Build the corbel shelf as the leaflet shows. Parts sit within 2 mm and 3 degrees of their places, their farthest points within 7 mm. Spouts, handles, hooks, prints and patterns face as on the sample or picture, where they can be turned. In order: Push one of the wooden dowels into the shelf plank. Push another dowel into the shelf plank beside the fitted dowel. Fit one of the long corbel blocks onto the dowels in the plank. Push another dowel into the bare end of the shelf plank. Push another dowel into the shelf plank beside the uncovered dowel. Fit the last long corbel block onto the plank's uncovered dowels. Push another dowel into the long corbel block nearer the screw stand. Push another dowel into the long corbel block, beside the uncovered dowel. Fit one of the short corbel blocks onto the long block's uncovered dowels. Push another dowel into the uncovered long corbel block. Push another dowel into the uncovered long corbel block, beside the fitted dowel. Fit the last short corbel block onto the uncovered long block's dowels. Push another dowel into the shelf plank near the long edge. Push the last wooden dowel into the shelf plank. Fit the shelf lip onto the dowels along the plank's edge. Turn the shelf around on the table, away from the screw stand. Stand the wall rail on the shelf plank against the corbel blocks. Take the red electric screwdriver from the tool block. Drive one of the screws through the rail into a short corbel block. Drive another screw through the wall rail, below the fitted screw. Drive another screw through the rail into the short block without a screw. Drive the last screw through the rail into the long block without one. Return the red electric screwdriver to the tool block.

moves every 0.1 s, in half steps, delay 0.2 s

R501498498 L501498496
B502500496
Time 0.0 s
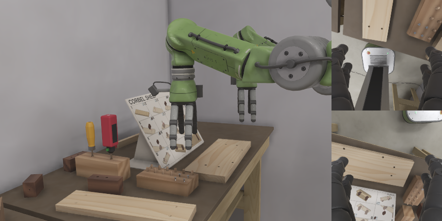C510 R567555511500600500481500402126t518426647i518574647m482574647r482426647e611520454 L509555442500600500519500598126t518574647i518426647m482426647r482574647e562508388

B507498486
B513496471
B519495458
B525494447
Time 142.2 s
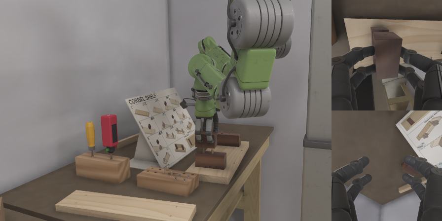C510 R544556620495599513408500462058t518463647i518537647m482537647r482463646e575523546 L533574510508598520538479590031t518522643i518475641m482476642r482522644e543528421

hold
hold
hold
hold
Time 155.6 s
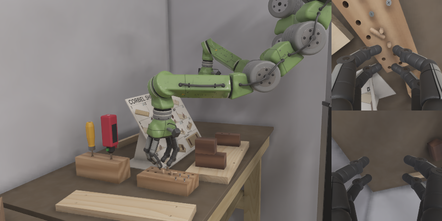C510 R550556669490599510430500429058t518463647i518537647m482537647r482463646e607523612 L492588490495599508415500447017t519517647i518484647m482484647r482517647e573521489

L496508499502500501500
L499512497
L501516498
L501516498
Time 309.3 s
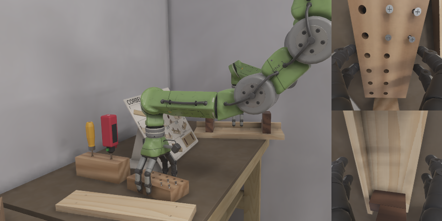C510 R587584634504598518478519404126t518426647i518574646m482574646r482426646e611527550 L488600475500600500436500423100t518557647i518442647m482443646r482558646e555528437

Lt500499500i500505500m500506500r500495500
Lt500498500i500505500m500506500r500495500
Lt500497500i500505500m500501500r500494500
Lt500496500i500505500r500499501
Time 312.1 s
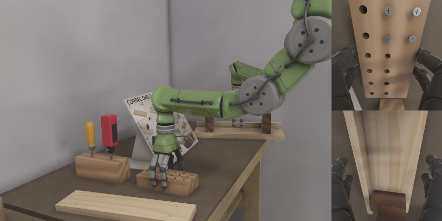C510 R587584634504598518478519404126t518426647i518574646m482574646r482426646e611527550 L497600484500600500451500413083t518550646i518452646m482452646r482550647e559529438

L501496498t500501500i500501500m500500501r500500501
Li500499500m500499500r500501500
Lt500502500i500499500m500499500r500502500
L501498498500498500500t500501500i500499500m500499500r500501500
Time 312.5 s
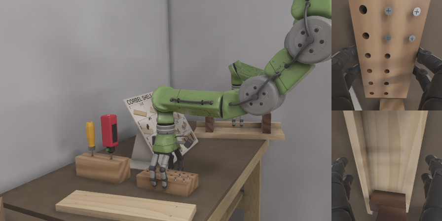C510 R587584634504598518478519404126t518426647i518574646m482574646r482426646e611527550 L497600484500600500451500413085t518551646i518450646m482450647r482551647e559529438

Lt500502500i500498500m500498500r500502500
Lt500508500i500492500m500492500r500508500
Lt500513500i500487500m500487500r500513500
Lt500514500i500485500m500485500r500515500
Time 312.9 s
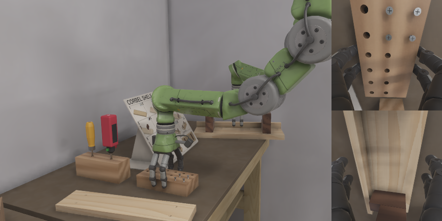C510 R587584634504598518478519404126t518426647i518574646m482574646r482426646e611527550 L497600484500600500452500412090t518554646i518448646m482448647r482554647e559529438

Lt500508500r500509499
Lr500503500
Lm500499500
hold
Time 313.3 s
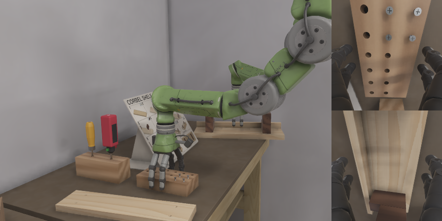C510 R587584634504598518478519404126t518426647i518574646m482574646r482426646e611527550 L497600484500600500452500412120t518568646i518433646m482432647r482568647e559529438

Rt500501500i500499500m500498500r500502500
Rt500507500i500493500m500493500r500507500 L500496496
Rt500512500i500488500m500488500r500512500 L500490496
Rt500511500i500488500m500488500r500512500 L499478497
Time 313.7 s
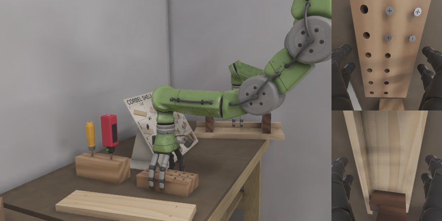C510 R587584634504598518478519404126t518426647i518574647m482574646r482427646e611527550 L497600484500600500452500412121t518568646i518432646m482432647r482568647e559529438

Rt500509500i500489500m500488500r500512500 L498466495
Rt500506500i500489500m500488500r500512500 L489458485500498500500
Rt500505500i500488500m500488500r500512500 L475454471
Rt500505500i500489500m500488500r500512500 L456460453500494500500
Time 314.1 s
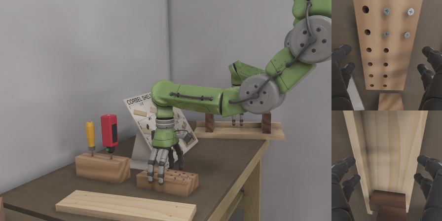C510 R587584634504598518478519404103t518440647i518559647m482558647r482442647e611527550 L496594483500600500452500412121t518568646i518432646m482432647r482568647e559528438

Rt500507500i500489500m500488500r500512500 L440468439500490500500
Rt500508500i500488500m500488500r500512500 L427478427500490500500
Rt500509500i500488500m500488500r500512500 L423484421500490500500
Rt500509500i500488500m500488500r500512500 L420486418500488500500
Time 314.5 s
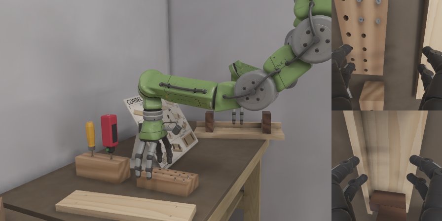C510 R587584634504598518478519404082t518447647i518545647m482544647r482456647e611527550 L485586472500600500457500410121t518568646i518432646m482432647r482568647e555525437

Rt500509500i500488500m500489500r500510500 L420488418498488499500
Rt500509500i500495500m500495500r500505500 L430498426498490499500
Rt500511500i500495500m500496500r500504500 L441512437499492502500
Rt500512500 L458524454499494502500
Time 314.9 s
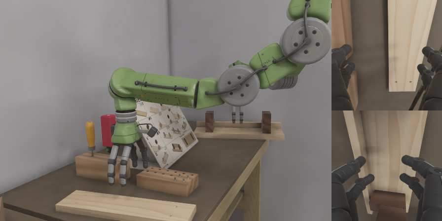C510 R587584634504598518478519404057t518458647i518532647m482531647r482469647e611527550 L468584455501600500464501407121t518568646i518432646m482432647r482568647e543522435

Rt500509498i500485496m500485496r500515496 L473532470499496502500
Rt500501500i500499500m500499500r500501500 L487530484
Rt500502499i500501500 L498522495
L503512499
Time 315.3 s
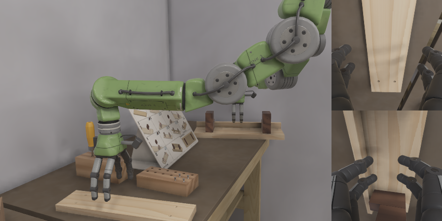C510 R587584634504598518478519404041t518470647i518527646m482527646r482473646e611527550 L460589447501600500468501405121t518568646i518432646m482432647r482568647e535520432

Rt500503500
hold
L503500499
hold
hold
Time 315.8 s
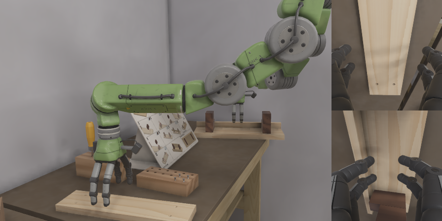C510 R587584634504598518478519404039t518472647i518528646m482528647r482472647e611527550 L459592447500600500468500405121t518568646i518432646m482432647r482568647e535520432

L501502498
L501508498
L503516499
L503522499
L500528500
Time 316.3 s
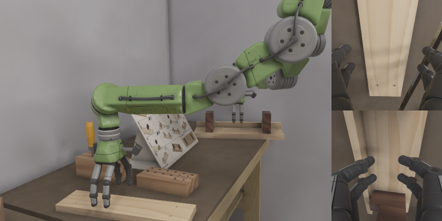C510 R587584634504598518478519404039t518472647i518528646m482528647r482472647e611527550 L459594447500600500468500405121t518568646i518432646m482432647r482568647e534521432

L500534500
L501530498
L503522499
L503514499
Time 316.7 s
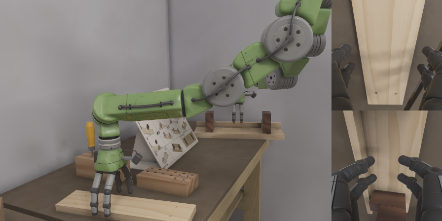C510 R587584634504598518478519404039t518472647i518528646m482528647r482472647e611527550 L459600447500600500468500405121t518568646i518432646m482432647r482568647e533521433

L503510499
hold
hold
L501498498
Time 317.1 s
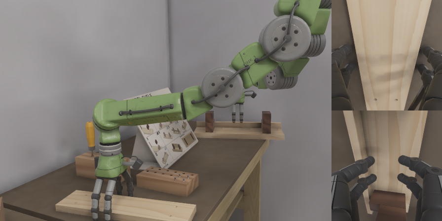C510 R587584634504598518478519404039t518472647i518528646m482528647r482472647e611527550 L459604447500600500468500405121t518568646i518432646m482432647r482568647e533522433

hold
Lt500496500i500503500m500503500r500498499
Lt500494500i500506500m500505500r500496499
Lm500505500
Lt500497500i500505500m500505500r500495500
Lt500498500i500505500m500505500r500494500
Li500505500m500505500r500494500
Lt500498500i500505500m500505500r500494500
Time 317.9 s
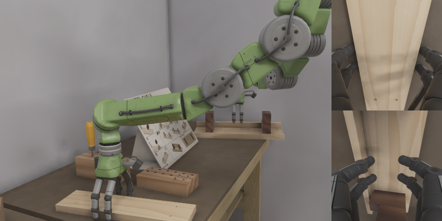C510 R587584634504598518478519404039t518472647i518528646m482528647r482472647e611527550 L459604447500600500468500405108t518562646i518438646m482437647r482564646e533522433

Lt500497500i500505500m500505500r500494500
Lt500496500i500506500m500505500r500494500
Lt500496500i500501500m500505500r500499500
Lt500496500m500499500
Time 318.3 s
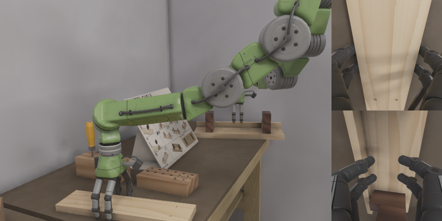C510 R587584634504598518478519404039t518472647i518528646m482528647r482472647e611527550 L459604447500600500468500405101t518560646i518443646m482443647r482557646e533522433

Lt500500501i500503501m500502501r500496501
Lt500475500i500541496m500539496r500459496
Lt500449490i500572475m500572476r500428476
Lt500433476i500585451m500585451r500414451
L501494498
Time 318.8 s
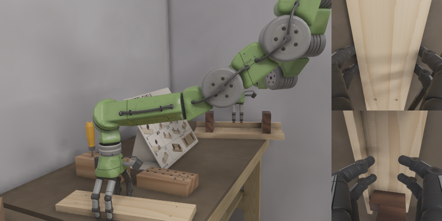C510 R587584634504598518478519404039t518472647i518528646m482528647r482472647e611527550 L459604447500600500468500405095t518556647i518445647m482445647r482556646e533522433

L501486498
L501474498
L504464500
L516448504496504505500
